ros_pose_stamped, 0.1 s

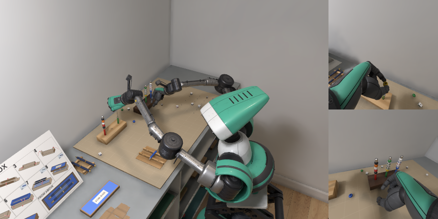R 586 -318 112, 39 27 -88, 57 -82 0, 12, tips 15 28 124, 16 65 125, 6 43 74, -10 40 66, -21 39 60. L 750 -146 188, 26 -60 -76, -91 -42 2, 4, tips 16 -33 124, 16 -59 126, 7 -44 68, -10 -41 60, -22 -40 55. Base. Camera 158 1044 1092, 21 -78 -58, -97 -26 1
right_pose: {position: {x: 0.5856, y: -0.3180, z: 0.1121}, orientation: {x: -0.926, y: -0.288, z: -0.234, w: 0.073}}
right_gripper: {position: 0.0116}
right_thumb: {thumb_x: 0.0152, thumb_y: 0.0278, thumb_z: 0.1245}
right_index: {index_x: 0.0156, index_y: 0.0655, index_z: 0.1255}
right_middle: {middle_x: 0.0064, middle_y: 0.0434, middle_z: 0.0745}
right_ring: {ring_x: -0.0098, ring_y: 0.0402, ring_z: 0.0664}
right_little: {little_x: -0.0213, little_y: 0.0390, little_z: 0.0601}
left_pose: {position: {x: 0.7496, y: -0.1464, z: 0.1875}, orientation: {x: 0.791, y: -0.503, z: 0.288, w: 0.195}}
left_gripper: {position: 0.0035}
left_thumb: {thumb_x: 0.0160, thumb_y: -0.0332, thumb_z: 0.1244}
left_index: {index_x: 0.0156, index_y: -0.0591, index_z: 0.1256}
left_middle: {middle_x: 0.0069, middle_y: -0.0444, middle_z: 0.0676}
left_ring: {ring_x: -0.0099, ring_y: -0.0410, ring_z: 0.0600}
left_little: {little_x: -0.0219, little_y: -0.0400, little_z: 0.0545}
base: {forward: 0.0000, left: 0.0000, turn_left: 0.000}

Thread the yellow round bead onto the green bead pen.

right_pose: {position: {x: 0.5856, y: -0.3176, z: 0.1123}, orientation: {x: -0.926, y: -0.289, z: -0.234, w: 0.073}}
right_gripper: {position: 0.0118}
right_thumb: {thumb_x: 0.0153, thumb_y: 0.0278, thumb_z: 0.1245}
right_index: {index_x: 0.0154, index_y: 0.0659, index_z: 0.1255}
right_middle: {middle_x: 0.0064, middle_y: 0.0434, middle_z: 0.0747}
right_ring: {ring_x: -0.0103, ring_y: 0.0401, ring_z: 0.0663}
right_little: {little_x: -0.0205, little_y: 0.0387, little_z: 0.0598}
left_pose: {position: {x: 0.7509, y: -0.1522, z: 0.1795}, orientation: {x: 0.801, y: -0.487, z: 0.292, w: 0.189}}
left_gripper: {position: 0.0000}
left_thumb: {thumb_x: 0.0161, thumb_y: -0.0376, thumb_z: 0.1233}
left_index: {index_x: 0.0167, index_y: -0.0547, index_z: 0.1244}
left_middle: {middle_x: 0.0068, middle_y: -0.0444, middle_z: 0.0670}
left_ring: {ring_x: -0.0100, ring_y: -0.0410, ring_z: 0.0601}
left_little: {little_x: -0.0216, little_y: -0.0400, little_z: 0.0546}
